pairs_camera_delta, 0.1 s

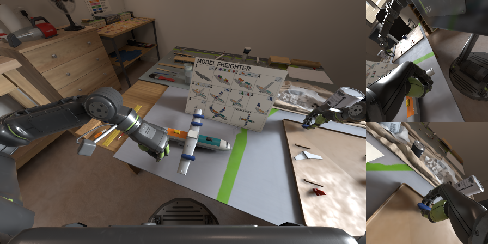R 641 16 624, 0 66 75, 31 -71 63, 11, tips 15 34 124, 24 59 126, 6 60 125, -10 40 60, -21 40 54. L -85 115 408, 0 65 76, -97 -19 17, 0, tips 15 -42 123, 24 -51 125, 6 -50 125, -10 -42 60, -21 -41 54. Base. Head 0 49. Camera 535, 0 -65 -76

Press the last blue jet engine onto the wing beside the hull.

R: position x=+0 y=-16 z=-18 grip=-11 thumb thumb_x=+2 thumb_y=+14 thumb_z=-4 index index_x=-1 index_y=-8 index_z=-2 middle middle_x=+0 middle_y=-6 middle_z=-3 ring ring_x=+0 ring_y=+1 ring_z=-2 little little_x=+0 little_y=+1 little_z=-2 | L: position x=+0 y=+0 z=+0 thumb thumb_x=+0 thumb_y=-2 thumb_z=-1 index index_x=-1 index_y=+2 index_z=-1 middle middle_x=+0 middle_y=+1 middle_z=-1 ring ring_x=+0 ring_y=+0 ring_z=+0 little little_x=+0 little_y=+0 little_z=+0 | base forward=+0 left=+0 turn_left=+0.0
